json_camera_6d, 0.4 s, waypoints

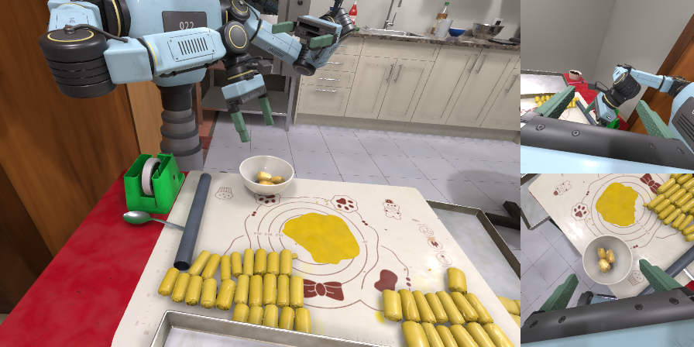R -7 -114 678, 30 89 35, -50 46 -73, 110. L 84 -335 649, -70 42 -58, -71 -52 47, 110. Camera 472, 7 -82 -56
{"right": {"position": [-0.007, -0.114, 0.678], "rotation": [0.808, -0.044, -0.588, -0.505, 0.463, -0.729], "gripper": 0.110}, "left": {"position": [0.084, -0.335, 0.649], "rotation": [0.102, -0.742, -0.662, -0.711, -0.520, 0.474], "gripper": 0.110}}

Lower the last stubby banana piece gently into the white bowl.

{"done": true}
